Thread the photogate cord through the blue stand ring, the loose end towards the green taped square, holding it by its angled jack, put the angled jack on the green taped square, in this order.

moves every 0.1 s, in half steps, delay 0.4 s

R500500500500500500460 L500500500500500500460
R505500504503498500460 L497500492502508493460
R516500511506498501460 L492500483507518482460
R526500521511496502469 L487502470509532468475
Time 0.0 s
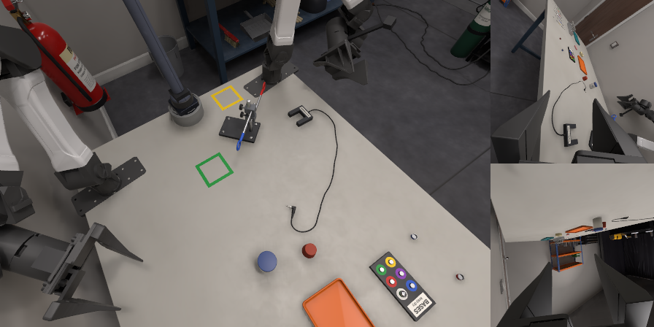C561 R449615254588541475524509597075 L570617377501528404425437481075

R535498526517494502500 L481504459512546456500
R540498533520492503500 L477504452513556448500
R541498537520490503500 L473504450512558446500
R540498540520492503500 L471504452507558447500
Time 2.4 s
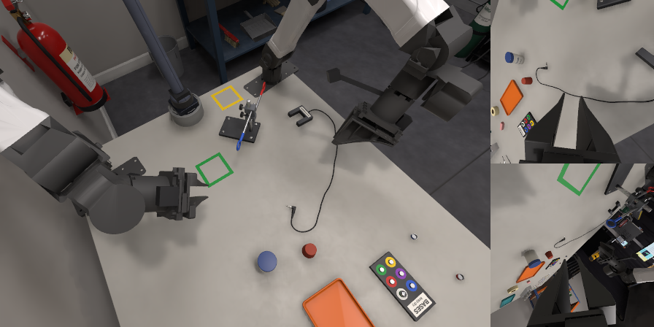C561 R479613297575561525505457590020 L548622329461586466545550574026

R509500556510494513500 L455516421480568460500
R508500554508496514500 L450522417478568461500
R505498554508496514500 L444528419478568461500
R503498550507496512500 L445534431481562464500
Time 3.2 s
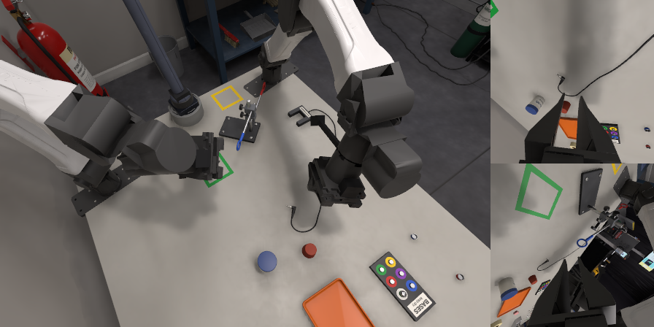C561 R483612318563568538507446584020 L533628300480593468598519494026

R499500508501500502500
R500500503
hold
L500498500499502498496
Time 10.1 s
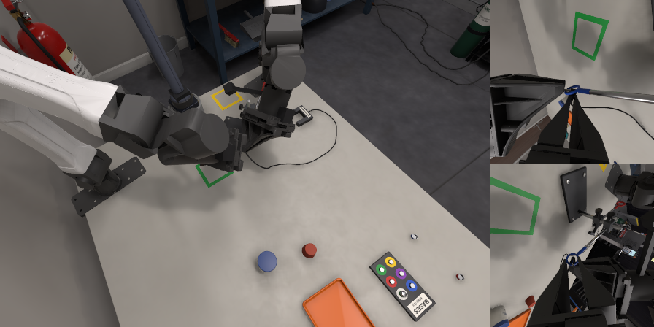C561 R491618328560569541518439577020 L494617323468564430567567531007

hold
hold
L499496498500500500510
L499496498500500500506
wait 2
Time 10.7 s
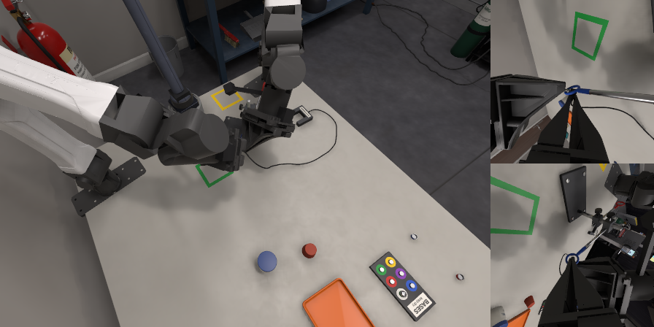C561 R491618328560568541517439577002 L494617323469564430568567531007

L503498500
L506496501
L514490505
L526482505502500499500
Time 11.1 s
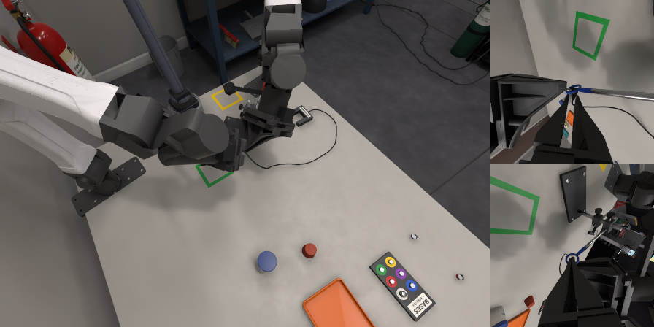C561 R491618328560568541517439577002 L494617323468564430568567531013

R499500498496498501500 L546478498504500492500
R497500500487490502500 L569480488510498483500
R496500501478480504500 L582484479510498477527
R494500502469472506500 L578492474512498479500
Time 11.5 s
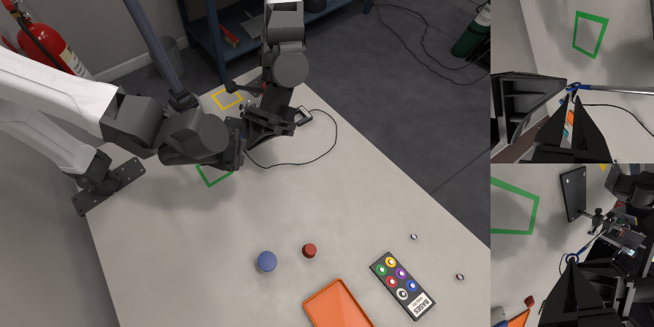C561 R491618328560568541517439577002 L496615324469564430568567531013

R491500502462466506500 L566498475511498482500
R491500502459464506500 L550500477509498486500
R493500500459464506500 L534502485507500490500
R496502501459464506500
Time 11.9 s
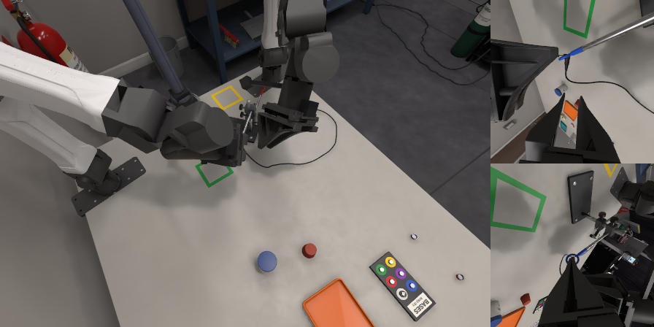C561 R490618328554574539509449586002 L510612320478571434575556535040

R496502501461464505500
R496500501464468505500 L502500499
R492502503471474505500
R486504505
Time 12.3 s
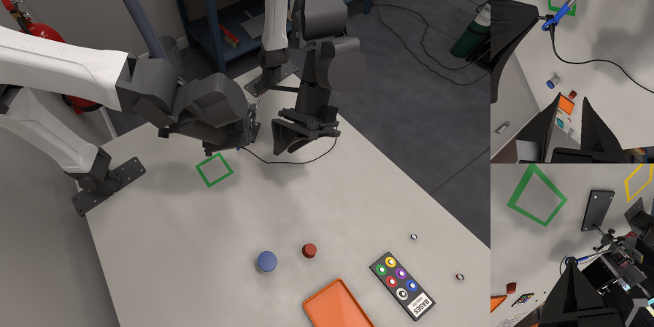C561 R489618328544585529489474596002 L517612317483576437578549538040

R479508508493494500500
R468510511494496499500
R456514508490494497500
R440518503484488495500
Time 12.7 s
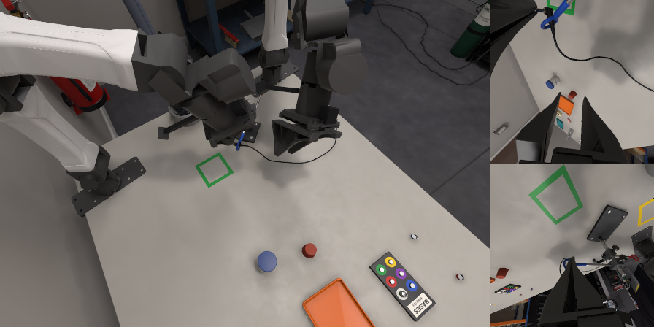C561 R487618329538591519473491596002 L517612317483576437578549538040

R430528493476482491500
R431542482470478490500
R439558476469476489500
R456570475470476490500
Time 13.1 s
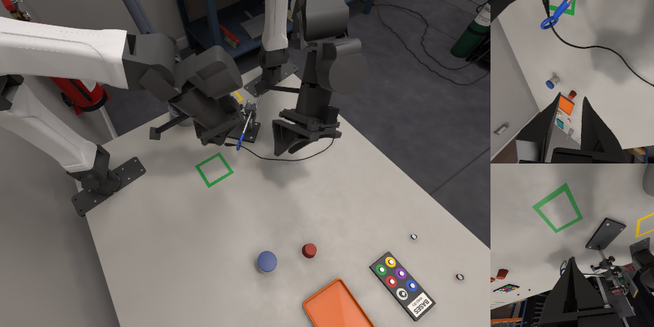C561 R479621330538591515469497595002 L517612317483576437578549538040

R474568482474480492500
R487558490480484493500
R494542495486490495500
R498528497490494497500
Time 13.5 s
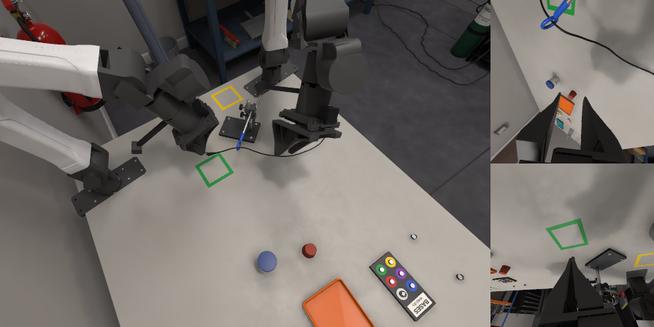C561 R468631327543590504456518588002 L517612317483576437578549538040

R500516497494496499500
hold
hold
hold
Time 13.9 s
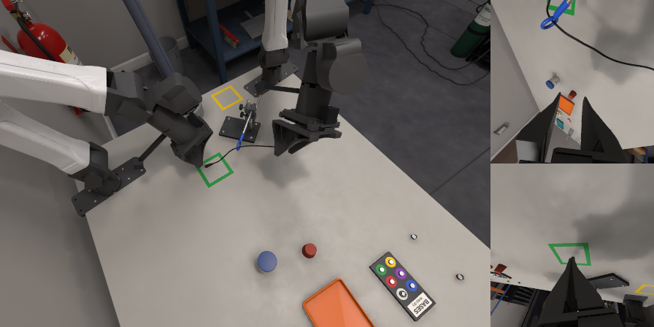C561 R467639325546589498450528582002 L517612317483576437578549538040

R500508500
R500514500
R500514500
R500510500
R500508500
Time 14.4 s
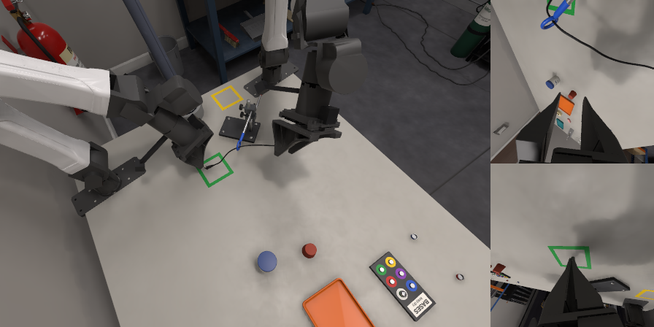C561 R467640325546589497449529581002 L517612317483576437578549538040

hold
hold
R500500500500500500500
hold
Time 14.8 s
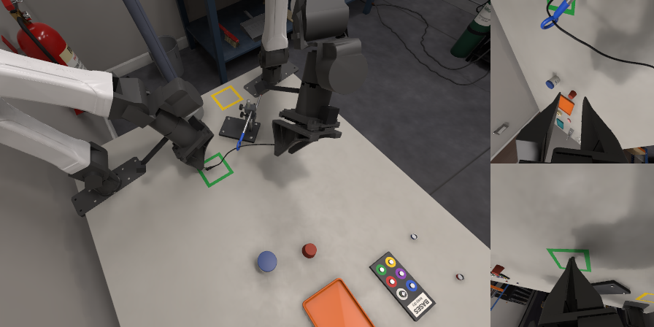C561 R467642325546589497450529581002 L517612317483576437578549538040

hold
hold
R500502500500500500523
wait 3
R500494500501500502500
R500480503502500503500
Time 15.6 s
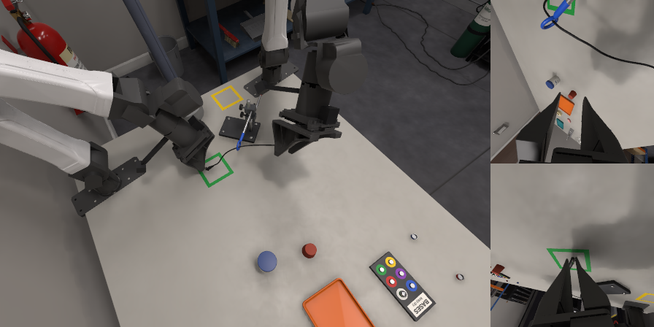C561 R467642325546588497450530581023 L517612317483576437578549538040

R498456504501500504500
R492428503499502506500
R487412502498502507515
R482412503496502508500
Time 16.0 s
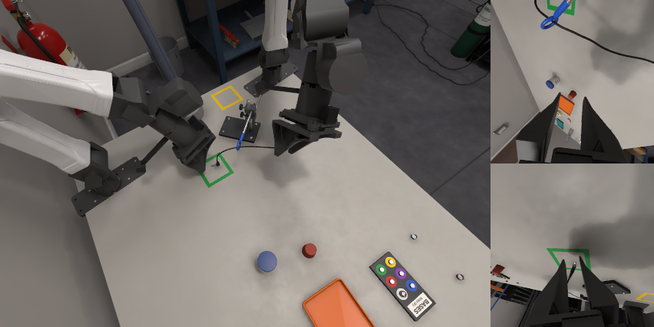C561 R467641325546589497450529581025 L517612317483576437578549538040

R484426502496502508500
R487442502
R491460502500502503500
R494478499
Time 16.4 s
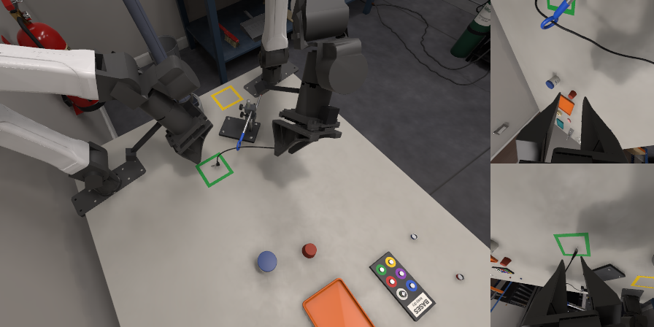C561 R465628326543590496449528581039 L517612317483576437578549538040

hold
hold
hold
hold
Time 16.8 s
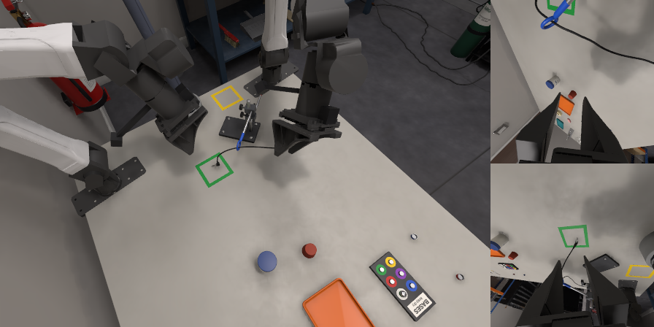C561 R463618326540592495449527582040 L517612317483576437578549538040

hold
hold
hold
hold
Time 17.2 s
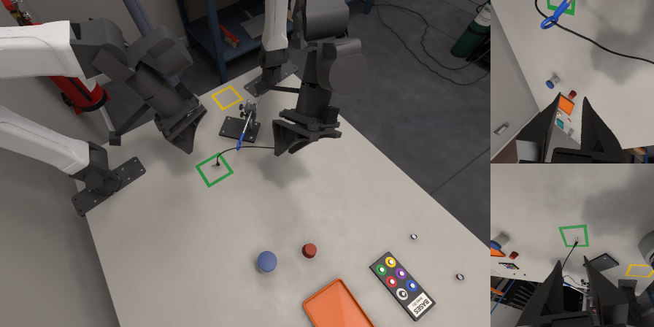C561 R463617326540592495449527582040 L517612317483576437578549538040

hold
hold
hold
hold
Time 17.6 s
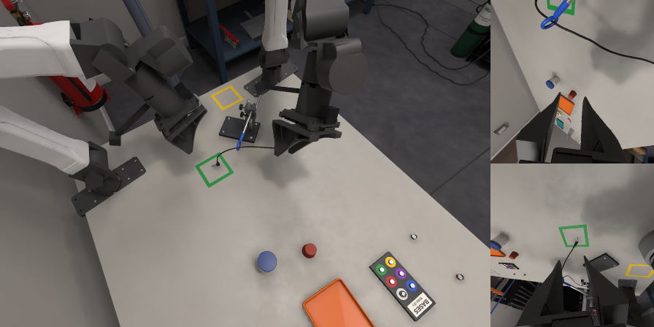C561 R463617326540592495449527582040 L517612317483576437578549538040

done
